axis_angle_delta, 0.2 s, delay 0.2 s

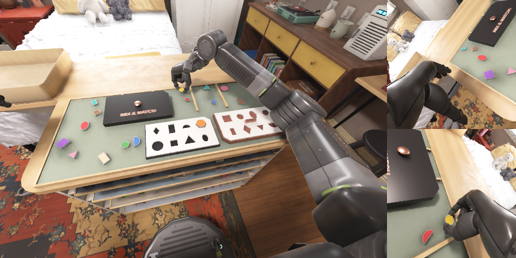R 649 -89 29, 0 0 -100, 70 72 0, 9, tips 15 30 124, 15 64 125, 7 44 71, -10 40 62, -21 39 56. L 469 410 143, 0 0 -100, -90 43 0, 96, tips 15 12 123, 21 -106 124, 4 -106 125, -13 -107 122, -28 -104 102. Base. Camera 154 -16 415, 58 -16 -80, -22 -98 4

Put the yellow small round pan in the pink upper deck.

right position: -5.0 -4.8 3.3; rotation: -0.05 -0.03 1.00 2.3; gripper: 0.0; thumb: 0.1 0.9 -0.2; index: 0.1 -1.0 -0.3; middle: 0.0 0.0 -0.4; ring: 0.0 0.0 -0.4; little: 0.0 0.0 -0.3
left position: 0.0 0.0 0.0
base: 0.0 0.0 0.0
